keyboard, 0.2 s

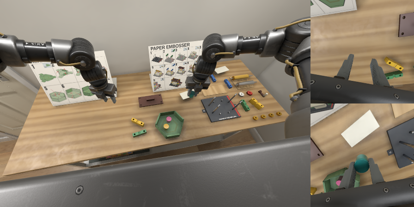R 215 550 409, 0 100 1, 100 0 -4, 30. L -248 536 357, 0 100 0, 98 0 -18, 40. Base. Camera 682, 0 85 53, 100 0 0

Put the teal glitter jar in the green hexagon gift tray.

R> a32 f3 s35 x5
